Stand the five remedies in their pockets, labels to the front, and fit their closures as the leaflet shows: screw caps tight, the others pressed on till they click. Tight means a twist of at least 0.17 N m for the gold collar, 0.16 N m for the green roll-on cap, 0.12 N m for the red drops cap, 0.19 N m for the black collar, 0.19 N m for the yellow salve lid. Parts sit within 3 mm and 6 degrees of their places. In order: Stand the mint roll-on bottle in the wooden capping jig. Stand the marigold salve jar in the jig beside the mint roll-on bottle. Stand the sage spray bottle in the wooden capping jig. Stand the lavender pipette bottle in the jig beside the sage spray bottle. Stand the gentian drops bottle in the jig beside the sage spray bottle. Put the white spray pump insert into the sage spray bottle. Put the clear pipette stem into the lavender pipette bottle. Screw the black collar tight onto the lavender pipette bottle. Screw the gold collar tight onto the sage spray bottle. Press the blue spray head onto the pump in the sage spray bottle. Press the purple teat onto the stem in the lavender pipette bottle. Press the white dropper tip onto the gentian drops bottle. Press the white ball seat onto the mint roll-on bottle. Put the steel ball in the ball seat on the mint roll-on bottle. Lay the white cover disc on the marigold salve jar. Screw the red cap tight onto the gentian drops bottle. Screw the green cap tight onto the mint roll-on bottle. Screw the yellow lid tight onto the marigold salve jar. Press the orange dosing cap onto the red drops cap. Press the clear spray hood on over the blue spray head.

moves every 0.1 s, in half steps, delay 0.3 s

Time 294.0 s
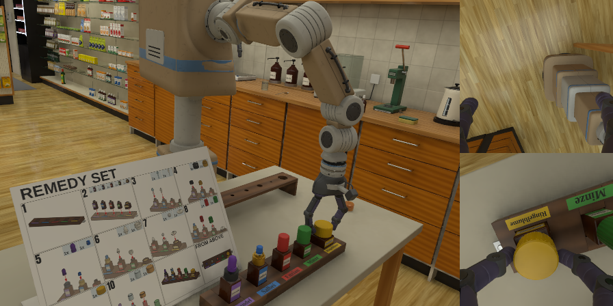C519 R567619460500600500407500462043t500469647i500529647e538501458 L503532694500600500548500412126t500575646i500426647e448446694

R498498502500588498500t500529489i500461482e496506497 Le504500499
R496498501500602498500
R496498501500606500500
R496498501500610500500t500528489
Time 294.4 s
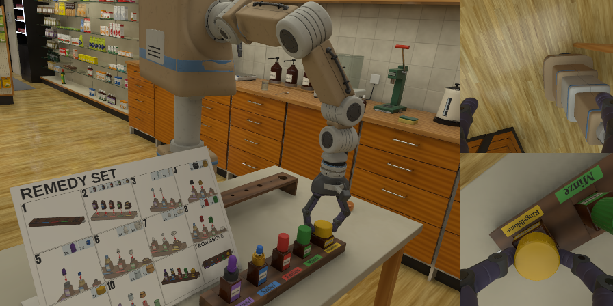C519 R567620460500600500400500504040t500472646i500528646e538502458 L503532694500600500548500412126t500575646i500426647e448446694

R498498502500608500500
R498498502502610500500
R498498502502608500500
R498498502500610500500
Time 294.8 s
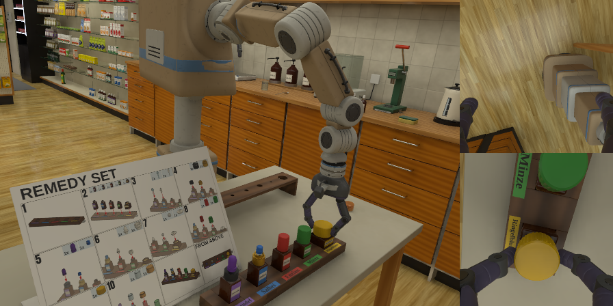C519 R567620460500600500434500575040t500472646i500528646e537502458 L503532694500600500548500412126t500575646i500426647e448446694

R497498504500610500500
R497498504500610500500
R498498502500608500500
R498498502500610500500
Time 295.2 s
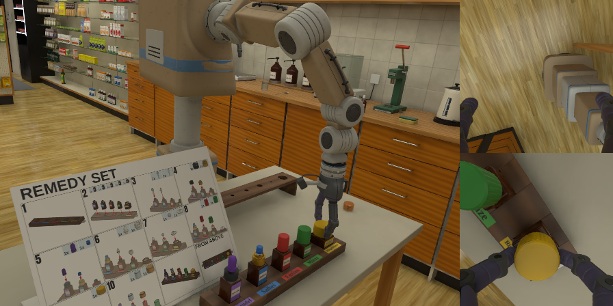C519 R567620460500600500509500600040t500472646i500528646e538502458 L503532694500600500548500412126t500575646i500426647e448446694

R498498502500610498500
R498498502500610498500
R498498502502608500500
R498498502502604500500
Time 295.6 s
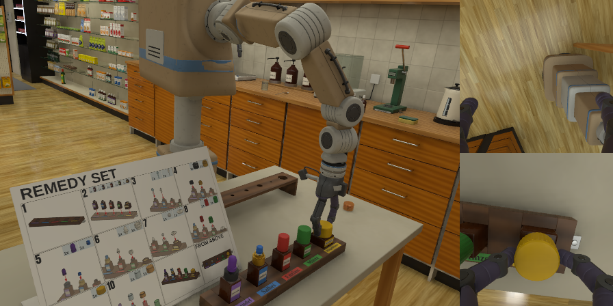C519 R567620460500600500579500561040t500472646i500528646e538502458 L503532694500600500548500412126t500575646i500426647e448446694

R498498502500580500500
R498496502500554500500
R498496502500528500500
hold
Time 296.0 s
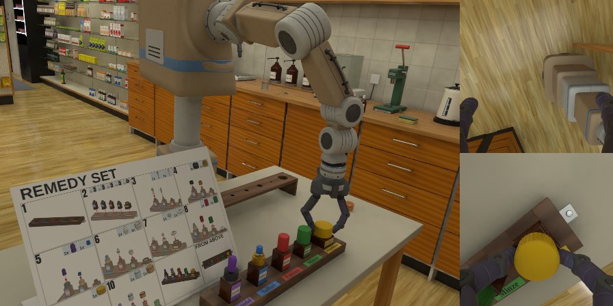C519 R567620460500600500600500493040t500472646i500528646e538502458 L503532694500600500548500412126t500575646i500426647e448446694

hold
Rt500522493i500469489
R498494502t500507498i500489497
R498492502t500499500i500501500
R498488502t500497500i500503500
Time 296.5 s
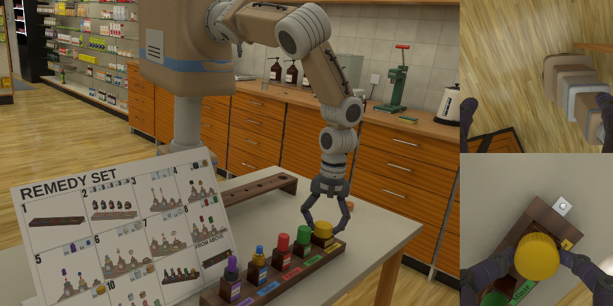C519 R567620460500600500598500482040t500472646i500529646e538502458 L503532694500600500548500412126t500575646i500426647e448446694

R498476502t500496500i500504500
R497462504t500498500i500502500
R505456515500498500500t500498500
R518458532500490500500
R535470560500472500500
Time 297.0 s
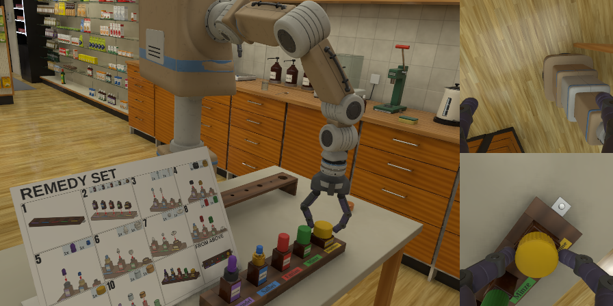C519 R567616461500600500598500481048t500468646i500532646e535499457 L503532694500600500548500412126t500575646i500426647e448446694

R548486585500454500500
R559494602500442500500
R562498608500438500500
R565498613500434500500
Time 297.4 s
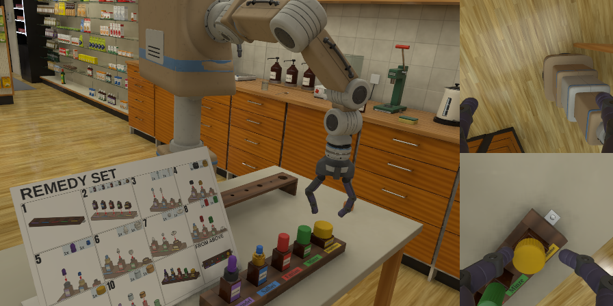C519 R575609473500600501600500501050t500467646i500533646e538500459 L503532694500600500548500412126t500575646i500426647e448446694

R562498608498436500500
R562506608498436500500
R560518606500436500500e573534592
R554530595500438500500
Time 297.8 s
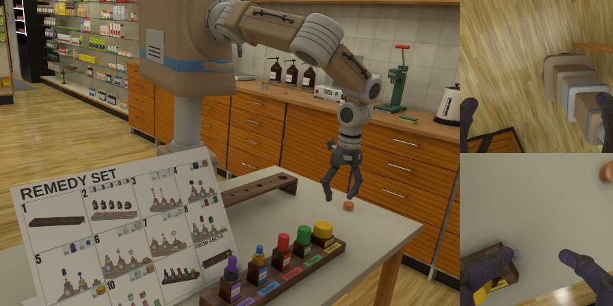C519 R589610497500600501588500548050t500467646i500533646e553510470 L503532694500600500548500412126t500575646i500426647e448446694

R547540581498438498500
R533548560498442498500
R519548537500452498500
R507540518500468498500
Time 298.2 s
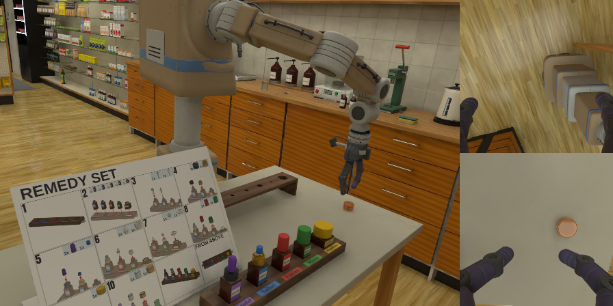C519 R602617518499600500556500583050t500467646i500533646e566517490 L503532694500600500548500412126t500575646i500426647e448446694

R499526504500486498500
R498512500500496498500
hold
hold
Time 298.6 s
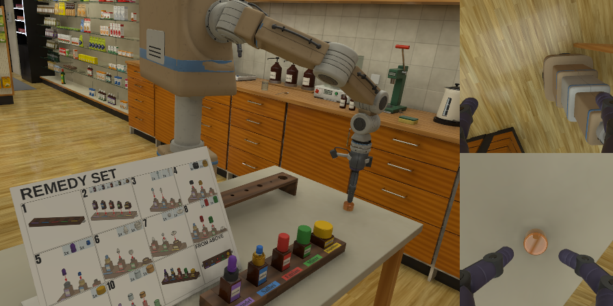C519 R605625523499600500534500594050t500467646i500533646e568523499 L503532694500600500548500412126t500575646i500426647e448446694

hold
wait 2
R495496503
hold
R496496501
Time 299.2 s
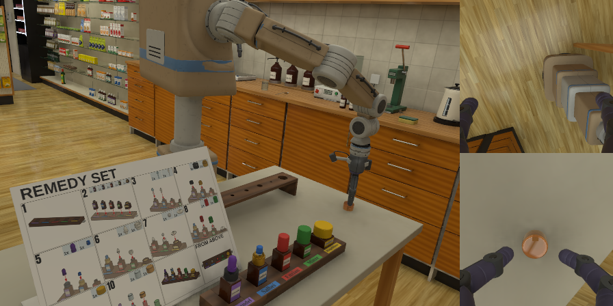C519 R605626523500600500533500594050t500467646i500533646e568523499 L503532694500600500548500412126t500575646i500426647e448446694

hold
hold
R495508497t500502500i500498500
R495518495t500506499i500491499
R495522497t500502500i500497500
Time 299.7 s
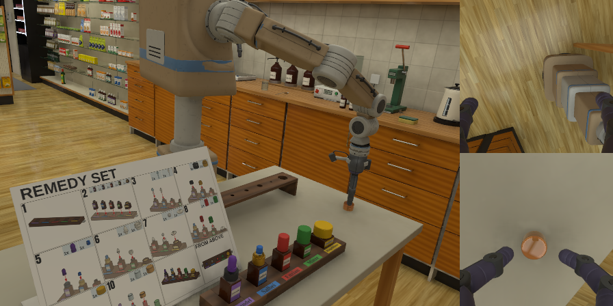C519 R604626523500600500533500594050t500467646i500533646e568523499 L503532694500600500548500412126t500575646i500426647e448446694

R496520499t500506499i500491498
R498514500t500504501i500496501
R498508500
Rt500504501i500497501
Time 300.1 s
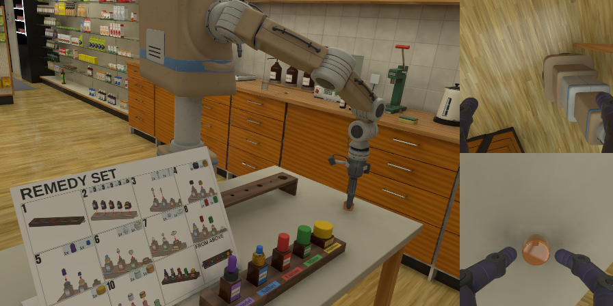C519 R604630522499600500533500594041t500470646i500528646e568526501 L503532694500600500548500412126t500575646i500426647e448446694

Rt500505500i500495500
R496496499t500506500i500495500
Rt500503499i500495499
Rt500508497i500488496
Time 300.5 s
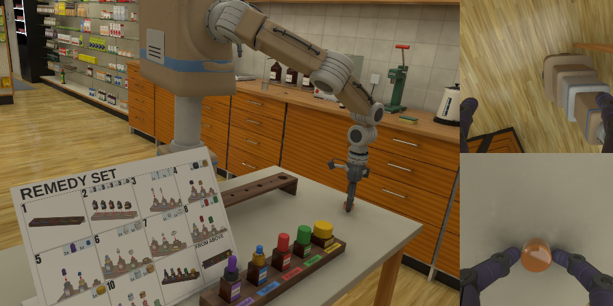C519 R604633522500600500533500594031t500476646i500523647e568527502 L503532694500600500548500412126t500575646i500426647e448446694

R498492500t500512495i500480492
R496480499t500513495i500480492
R495464497t500514495i500479492
R486444487
